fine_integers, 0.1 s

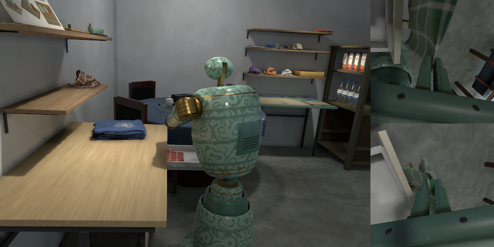R 432 -331 835, -28 -41 -87, -49 -72 49, 10. L 266 -220 835, -28 -41 -87, -49 -72 50, 6. Base. Camera -1012 1104 1397, 77 -59 -26, -60 -80 5
43237,-33118,83483,25227,-7779,-2078,1010,26587,-22011,83525,25200,-7715,-2062,587,0,0,0

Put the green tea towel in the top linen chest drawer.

44217,-31713,83127,25254,-7786,-2045,544,27485,-20720,83080,25213,-7727,-2082,452,7,10,-2
